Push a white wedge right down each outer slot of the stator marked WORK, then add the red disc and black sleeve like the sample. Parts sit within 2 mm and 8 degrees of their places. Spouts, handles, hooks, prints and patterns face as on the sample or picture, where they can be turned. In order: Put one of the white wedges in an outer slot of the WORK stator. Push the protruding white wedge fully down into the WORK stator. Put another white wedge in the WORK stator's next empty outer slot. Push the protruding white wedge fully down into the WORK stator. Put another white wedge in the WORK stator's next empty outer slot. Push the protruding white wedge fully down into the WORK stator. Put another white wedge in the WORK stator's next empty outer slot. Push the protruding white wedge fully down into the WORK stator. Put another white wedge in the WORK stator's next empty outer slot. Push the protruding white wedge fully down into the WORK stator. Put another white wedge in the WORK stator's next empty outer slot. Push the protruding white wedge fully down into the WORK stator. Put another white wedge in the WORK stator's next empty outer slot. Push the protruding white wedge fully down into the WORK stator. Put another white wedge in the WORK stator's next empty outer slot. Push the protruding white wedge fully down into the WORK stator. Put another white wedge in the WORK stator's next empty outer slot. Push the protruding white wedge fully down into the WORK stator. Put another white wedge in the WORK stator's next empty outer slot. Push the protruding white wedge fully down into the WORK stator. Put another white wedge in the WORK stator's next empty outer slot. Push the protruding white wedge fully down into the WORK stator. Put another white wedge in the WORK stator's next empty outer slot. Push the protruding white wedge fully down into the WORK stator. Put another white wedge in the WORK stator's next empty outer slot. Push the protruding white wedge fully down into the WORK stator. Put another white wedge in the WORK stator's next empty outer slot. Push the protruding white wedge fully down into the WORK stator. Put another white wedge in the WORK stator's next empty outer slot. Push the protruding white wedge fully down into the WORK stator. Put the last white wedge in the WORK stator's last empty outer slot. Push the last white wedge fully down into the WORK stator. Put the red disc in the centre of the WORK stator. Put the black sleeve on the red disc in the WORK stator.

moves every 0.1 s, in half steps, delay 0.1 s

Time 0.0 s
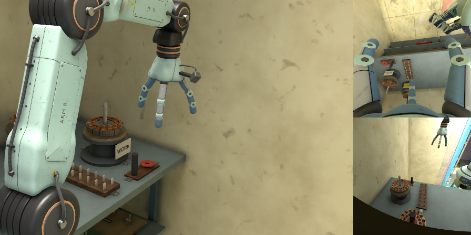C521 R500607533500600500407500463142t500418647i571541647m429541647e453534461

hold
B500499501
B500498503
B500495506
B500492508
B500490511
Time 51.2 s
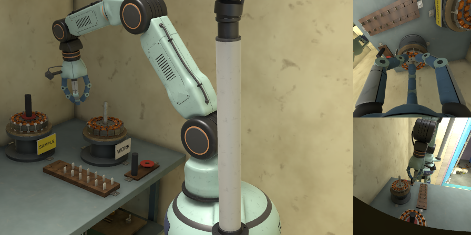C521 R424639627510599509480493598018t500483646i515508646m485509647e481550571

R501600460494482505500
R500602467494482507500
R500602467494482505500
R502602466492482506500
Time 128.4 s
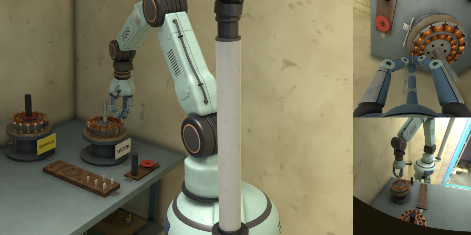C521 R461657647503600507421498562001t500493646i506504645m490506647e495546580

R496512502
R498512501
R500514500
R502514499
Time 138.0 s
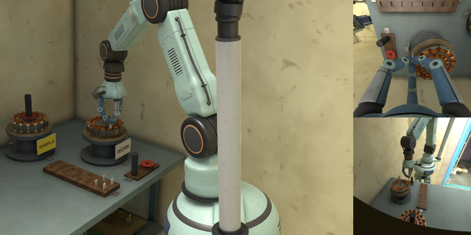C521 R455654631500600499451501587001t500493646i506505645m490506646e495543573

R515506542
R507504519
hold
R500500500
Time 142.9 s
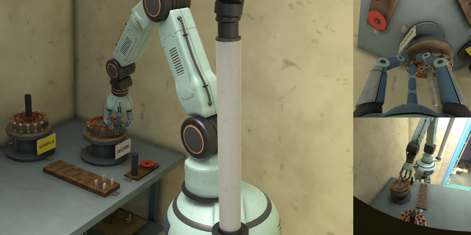C521 R459663636496596529408486537019t500482647i515509647m485509646e496541569

R502528499
R502528499m498501504
Rm497501504
hold
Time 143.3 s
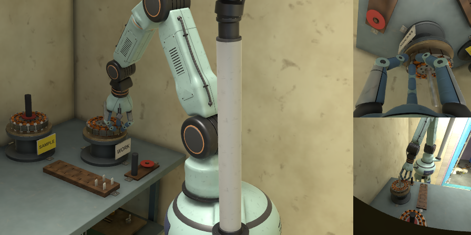C521 R459663636496595530408484537019t500482647i515508646m485508645e496541569

R502524499i500501500
R502506499490508498500
R503484497488514497500
R499470489490516498500m497500503
R496466473491516500500m501500499
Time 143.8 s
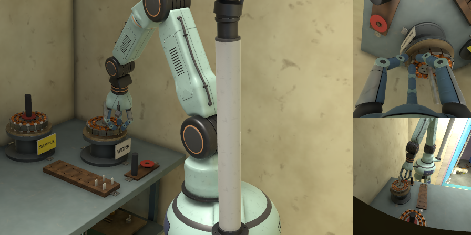C521 R459661635498597526411487543021t500482647i515509646m483510649e497541568

R492486444489522501500m502499498
R488510422487526501500m502499497
R487532411487528500500
R487548411487530500500
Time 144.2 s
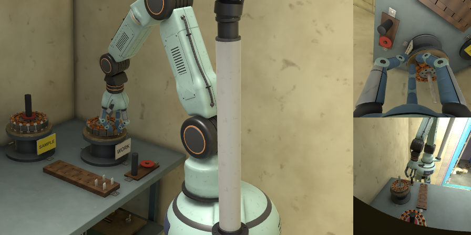C521 R457661619502599517421491561019t500482647i515509646m485509647e497538562

R487560416486532502500
R489564419486532504500
R491568423487530506500
R490572430487530506500
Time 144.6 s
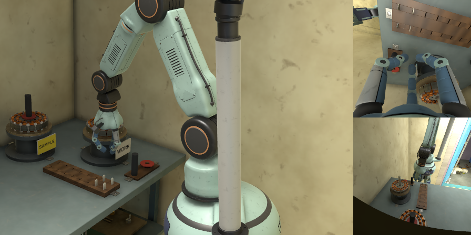C521 R455675600503600507438496579019t500482647i515509646m485509646e490542563

R493572457489526505500
R497570479491520504500
R499554494495512503500
R502534499
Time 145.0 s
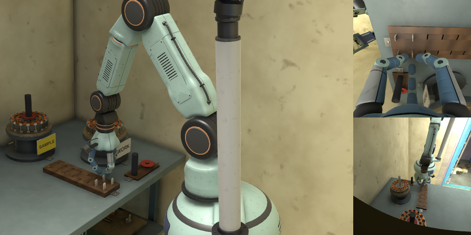C521 R453688594501600501451500587019t500482647i515509646m485509646e483547567

R502518499499500503500
hold
hold
hold
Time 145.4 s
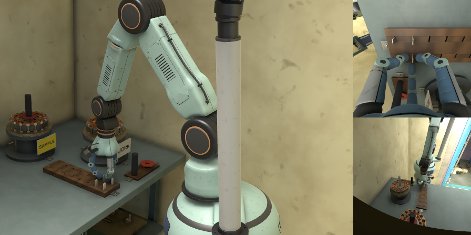C521 R454691594500600500451500587019t500482647i515509646m485509646e480550569

Rt500506500i495496499m504498500
hold
Rt500507500i495497499m504498500
Rt500508498i494497498m503498500
Ri494497498m502499500
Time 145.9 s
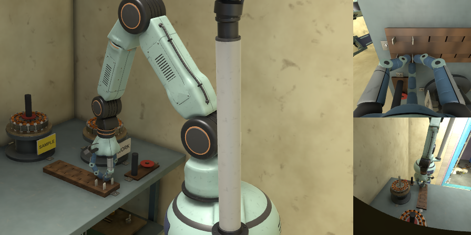C521 R454691594500600500451500587009t500489647i510506646m488507647e480550569

Rt500504499i494496498
Rt500503499i494496498
Rt500505499i495495498
Rt500506498i494494497
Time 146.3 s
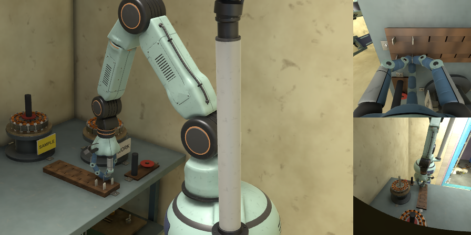C521 R454691594500600500451500587003t500492647i507505645m490506647e480550569

Rt500507497i493493495
Rt500507496
Rt500507495i493492494
R500498500
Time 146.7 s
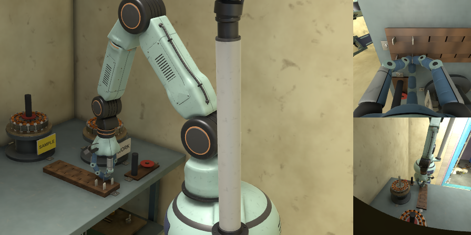C521 R454691594500600500451500587002t500493647i506505645m490506647e480550569

R500482500
R499460503500502500500
R500434504500508500500
R500416513500516500500
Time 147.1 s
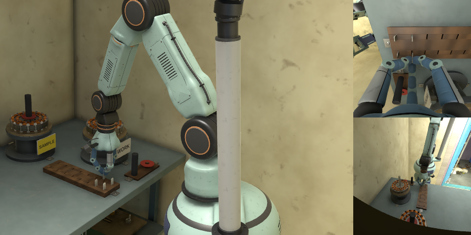C521 R454685594500600500452500588002t500493646i506505645m490506647e483547567

R501414535499518498500
R500420557499520498500
R500432575500520500500
R500440586500520500500
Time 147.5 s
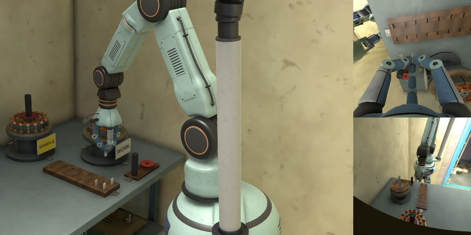C521 R454667603500600500465500594002t500493646i506504645m490506647e493540562

R501450592500520500500
R502460594500520500500
R501474597502520499500
R500486590502518499500
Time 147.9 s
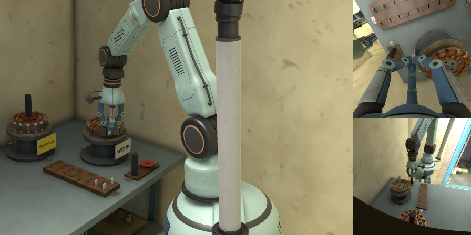C521 R454656623499600500480500598002t500493646i506504645m490506647e496541568

R499496569502514499500
R500502547500508500500
R501502522500504500500
hold
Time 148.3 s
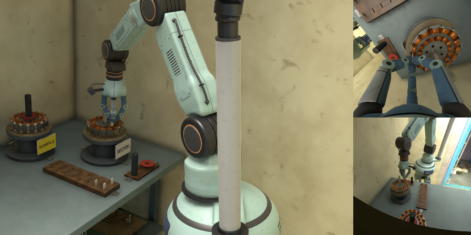C521 R454656637500600499489501599002t500493646i506505645m490506647e494545576

hold
hold
R501502497502500495500
R502502495505502491500
